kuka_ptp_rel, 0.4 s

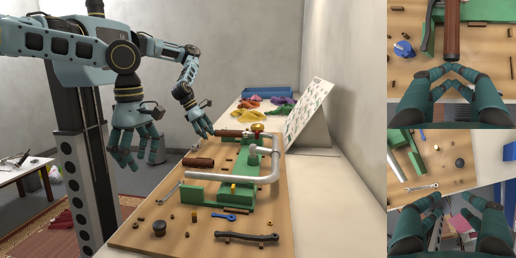R joints 92 85 -106 114 -96 77 -44, 395 -383 162, 0 0 -100, -28 -96 0, 36, tips 19 -26 131, 19 26 131, -19 26 131, -19 -26 131. L joints 77 46 -120 123 25 -66 -169, 421 149 62, 50 0 -87, 0 -100 0, 0, tips 18 7 130, 19 -5 131, -19 -5 130, -19 8 130. Torso joints 750. Base. Camera 680 -823 364, -31 91 -26, 95 30 -6

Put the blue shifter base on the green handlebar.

L: PTP_REL {A1 -0.11, A2 -0.02, A3 -0.06, A4 0.14, A5 -0.19, A6 -0.15, A7 0.17}
L: GRIP(2.4)
L: SET_thumb({thumb_x 0.0, thumb_y 5.4, thumb_z 2.0})
L: SET_index({index_x 0.0, index_y -7.5, index_z 3.2})
L: SET_middle({middle_x 0.0, middle_y -7.1, middle_z 2.9})
L: SET_ring({ring_x 0.0, ring_y 6.7, ring_z 2.7})
